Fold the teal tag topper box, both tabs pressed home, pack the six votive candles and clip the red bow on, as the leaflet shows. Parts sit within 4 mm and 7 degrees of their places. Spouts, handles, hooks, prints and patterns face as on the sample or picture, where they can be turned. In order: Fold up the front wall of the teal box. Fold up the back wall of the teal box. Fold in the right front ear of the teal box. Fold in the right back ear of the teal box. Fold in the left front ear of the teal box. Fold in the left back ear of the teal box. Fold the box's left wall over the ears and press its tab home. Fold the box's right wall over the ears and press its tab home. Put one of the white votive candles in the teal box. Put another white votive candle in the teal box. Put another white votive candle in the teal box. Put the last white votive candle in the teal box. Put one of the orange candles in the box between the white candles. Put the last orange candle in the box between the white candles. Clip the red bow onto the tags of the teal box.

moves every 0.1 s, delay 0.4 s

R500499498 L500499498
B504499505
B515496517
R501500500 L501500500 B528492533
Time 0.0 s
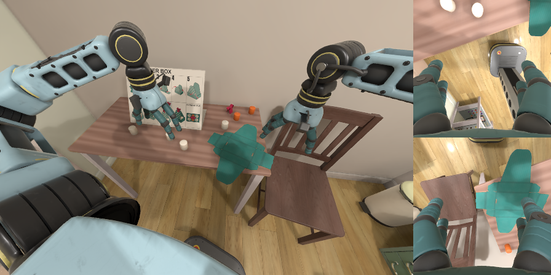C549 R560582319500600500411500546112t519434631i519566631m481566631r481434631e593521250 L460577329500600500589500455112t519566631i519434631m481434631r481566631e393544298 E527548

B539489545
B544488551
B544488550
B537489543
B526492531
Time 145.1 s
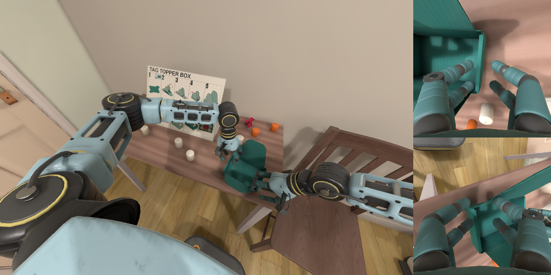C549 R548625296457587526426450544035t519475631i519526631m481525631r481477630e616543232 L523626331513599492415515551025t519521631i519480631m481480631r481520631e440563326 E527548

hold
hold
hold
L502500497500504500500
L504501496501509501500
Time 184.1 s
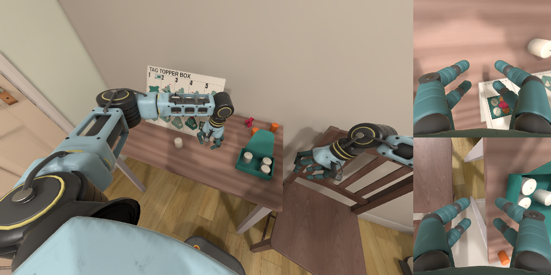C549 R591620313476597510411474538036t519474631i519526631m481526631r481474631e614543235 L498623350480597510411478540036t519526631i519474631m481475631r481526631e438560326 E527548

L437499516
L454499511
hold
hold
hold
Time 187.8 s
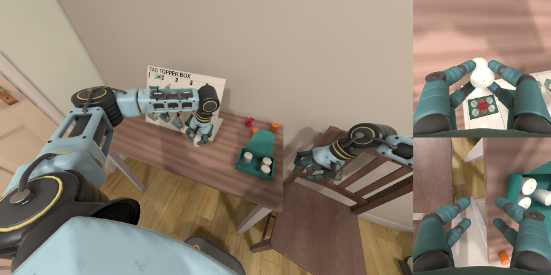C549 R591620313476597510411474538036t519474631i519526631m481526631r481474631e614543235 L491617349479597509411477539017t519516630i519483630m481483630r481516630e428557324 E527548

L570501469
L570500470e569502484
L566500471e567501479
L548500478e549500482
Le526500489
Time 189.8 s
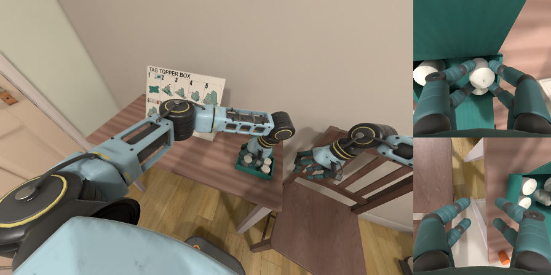C549 R591620313476597510411474538036t519474631i519526631m481526631r481474631e613543235 L542628329479597509411477539017t519516630i519483630m481484630r481516630e478564319 E527548

Lt500501500i500499500m500499500r500501500
Lt500503500i500497500m500497500r500503500
Lt500505500i500495500m500495500r500505500
Lt500506500i500493500m500493500r500507500
Lt499506501i500494501
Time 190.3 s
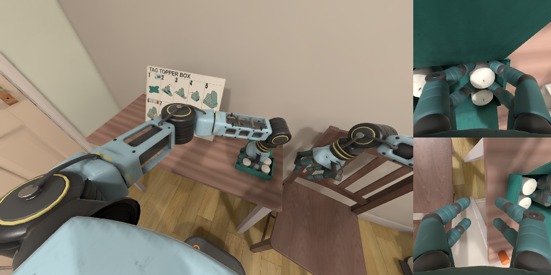C549 R591620313476597510411474538036t519474631i519526631m481526631r481474631e613543235 L542633329479597509411477539017t519517630i519483630m481483630r481516630e478567319 E527548

Lt499503501i500497501m500497501
L499498499r500501501
L499495499
L499491499
L499487500
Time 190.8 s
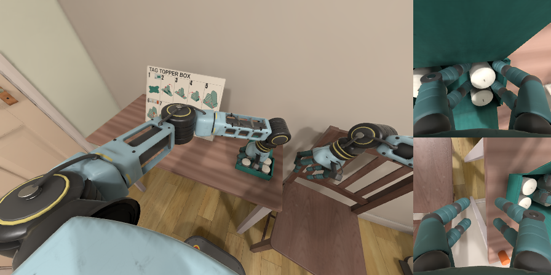C549 R591620313476597510411474538036t519474631i519526631m481526631r481474631e613543235 L542633329479597509411477539031t519523630i519476630m481477630r481523630e478567319 E527548

L498487500500499500500t500506500i500494500m500494500r500506500
L493493501500493500500t500518500i500482500m500482500r500518500
L488501502500488500500m500482500r500518500
L485506503500489500500t500512500i500487500
L485508504
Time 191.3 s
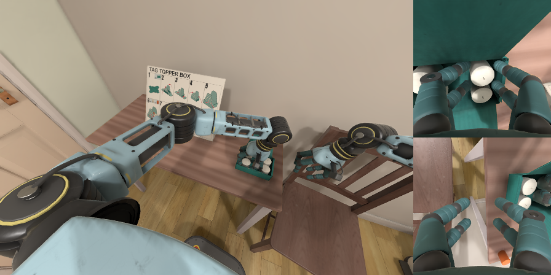C549 R591620313476597510411474538036t519474631i519526631m481526631r481474631e613543235 L542631329479597509411477539033t518524631i519475631m481476631r481524631e478566319 E527548

L487506503
L490504502
L491502502e494497503
L492501501
L494500501
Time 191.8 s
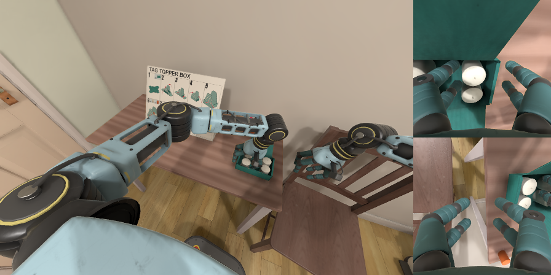C549 R591620313476597510411474538036t519474631i519526631m481526631r481474631e614543235 L539631330478597507407477530068t518542631i519458631m481458631r481542631e475566320 E527548

L497499500
L507497497
L516495496500501500500
L519496504500506500500
L518498514500513500500
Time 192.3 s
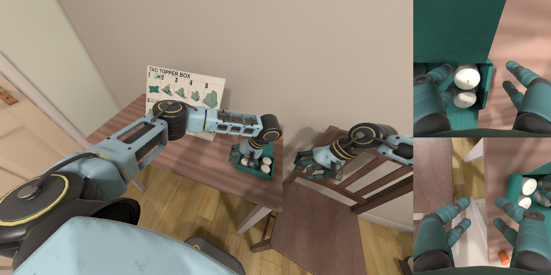C549 R591620313476597510411474538036t519474631i519526631m481526631r481474631e614543235 L535632331478597507407477529069t518543631i519457631m481457631r481543631e472566322 E527548

L515501523500518499500
L512502527500519499500
L505501522501515499500
L498500515
L493500509
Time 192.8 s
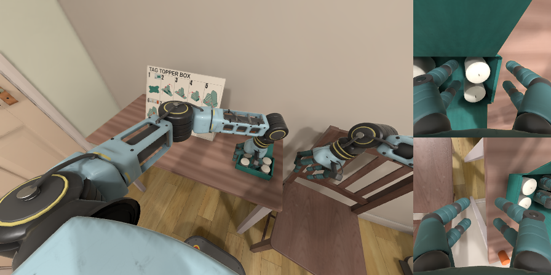C549 R591620313476597510411474538036t519474631i519526631m481526631r481474631e613543235 L541631332478597508409477534069t518543631i519457631m481457631r481543631e477565319 E527548

L491500506
L490500505
L490500505
L492500503
hold
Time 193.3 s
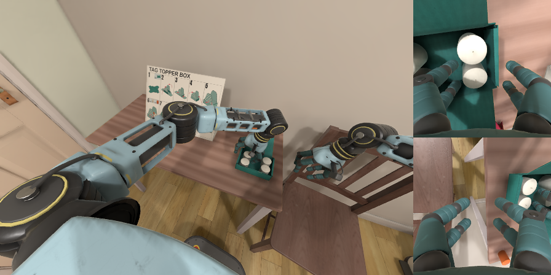C549 R591620313476597510411474538036t519474631i519526631m481526631r481474631e613543235 L543631340480597512416477550069t518543631i519457631m481457631r481543631e479565318 E527548

L500497499
L503493497
L503480496
L500470498499500499500t500494500i500505500m500505500r500495500
L490472500496498494500t500488500i500512500m500512500r500489500
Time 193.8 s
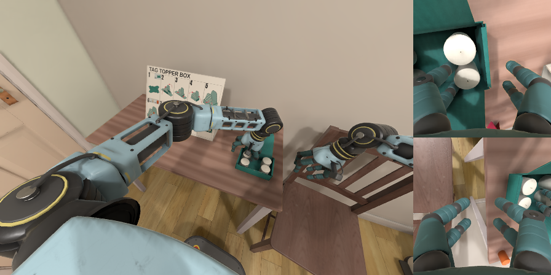C549 R591620313476597510411474538036t519474631i519526631m481526631r481474631e614543235 L540632341481597512416477550069t518543631i519457631m481457631r481543631e476565320 E527548

L479480502493497488500r500489500e458493516
L470489504491495483500t500489500i500512500m500512500r500488500
L466492505490495480500t500495500i500505500m500505500r500495500
L465494504489494479500t500495500i500505500m500505500r500494500
L465494504488495479500t500497499i500505499m500504499r500495499
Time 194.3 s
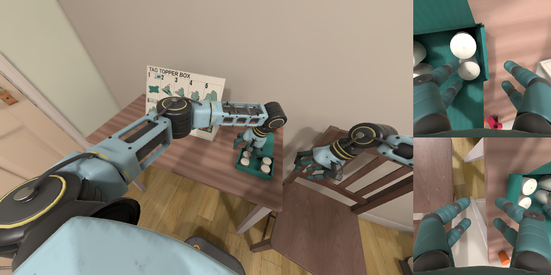C549 R591620313476597510411474538036t519474631i519526631m481526631r481474631e613543235 L540625341482598511416479550060t518537631i519461631m481461631r481539631e475562321 E527548

L465495504488495479500t500494499i500510498m500510498r500490498
L467495504489495480500t500499500i500502500m500502500r500499500
L475496503492496485500t500501500r500501500
hold
hold
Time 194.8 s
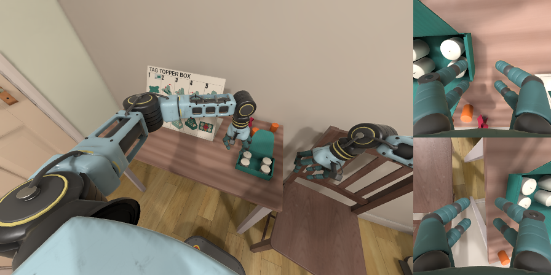C549 R591620313476597510411474538036t519474631i519526631m481526631r481474631e614543235 L529622342508600498411508545038t518526631i519472631m481472631r481527631e451564326 E527548

Li500499500
hold
hold
hold
hold
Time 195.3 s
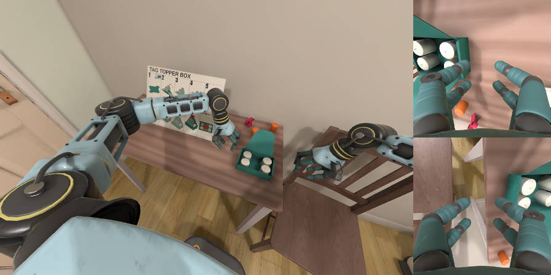C549 R591620313476597510411474538036t519474631i519526631m481526631r481474631e614543235 L521620343526596489412529539035t518526631i519475631m481474631r481526631e435566324 E527548

L499500499
L498500499
hold
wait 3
R497499521497500493500
R494497543494500486500
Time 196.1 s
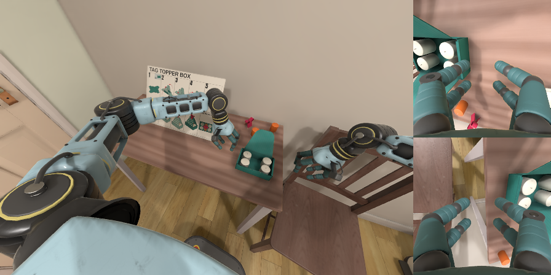C549 R591620313476597510411474538036t519474631i519526631m481526631r481474631e614543235 L521620343526596488412529539036t518526631i519474631m481474631r481526631e434566324 E527548

R491496562492501481500
R489495566492501480500
R490496549495501485500
R492496527
R496497510500500495500
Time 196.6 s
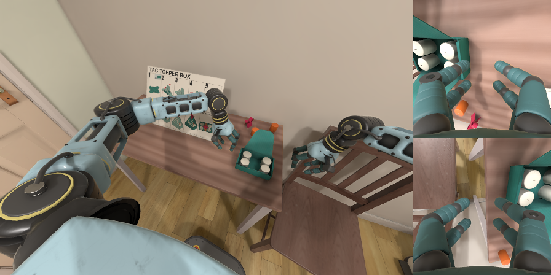C549 R591620323487599505409486539036t519474631i519526631m481526631r481474631e605543248 L521620344526596488412529539036t518526631i519474631m481474631r481526631e434566324 E527548

hold
hold
hold
R500500499
R500500497 L500499498
